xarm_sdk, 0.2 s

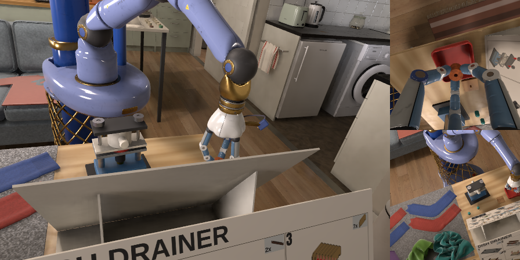R 637 67 870, 0 -1 -100, 40 -92 0, 19, tips 0 -17 146, 17 9 146, -15 9 146. Base. Camera 980 -381 1285, -61 61 -52, 65 75 12
arm.set_servo_cartesian([637.1, 66.9, 869.9, 179.7, 0.3, 23.6])
arm.set_gripper_position(116)
arm.move_thumb(0.0, -16.6, 146.5)
arm.move_index(17.2, 9.1, 146.2)
arm.move_middle(-14.8, 8.6, 146.2)
base.move(0.0, 0.0, 0.0)

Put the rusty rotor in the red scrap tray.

arm.set_servo_cartesian([637.6, 66.8, 869.3, 179.8, 0.2, 23.7])
arm.set_gripper_position(29)
arm.move_thumb(0.0, -10.1, 143.5)
arm.move_index(9.2, 5.1, 142.2)
arm.move_middle(-7.3, 4.1, 142.7)
base.move(0.2, 0.1, 0.0)
